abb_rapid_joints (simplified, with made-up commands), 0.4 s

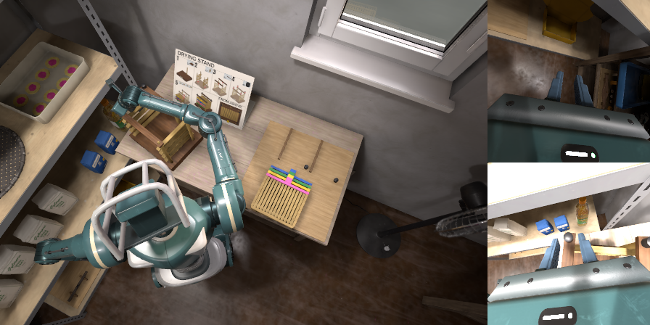R joints 98 3 -82 62 86 -60 10, 606 130 812, 42 51 -75, 78 -62 1, 36. L joints 20 62 -114 106 -42 -67 -3, 183 339 317, 62 13 -77, 63 -66 40, 22. Torso joints 392. Base. Camera -163 -210 1850, 34 -10 -93, -27 -96 0
T_ROB_R: MoveAbsJ [97.8,2.7,-82.4,62.5,86.0,-59.9,10.3], v10, fine, tool0;
T_ROB_R: g_MoveTo 35.7;
T_ROB_L: MoveAbsJ [19.9,62.2,-114.4,106.2,-41.7,-66.9,-2.6], v10, fine, tool0;
T_ROB_L: g_MoveTo 22.5;
Set_torso [391.6];
Set_base [0.0,0.0,0.0];

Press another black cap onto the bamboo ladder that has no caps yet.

T_ROB_R: MoveAbsJ [102.2,3.6,-80.6,62.5,89.3,-63.8,9.9], v150, fine, tool0;
T_ROB_L: MoveAbsJ [19.9,62.1,-114.4,106.0,-41.7,-66.8,-2.5], v10, fine, tool0;
Set_torso [392.7];
Set_base [-0.1,0.0,0.0];
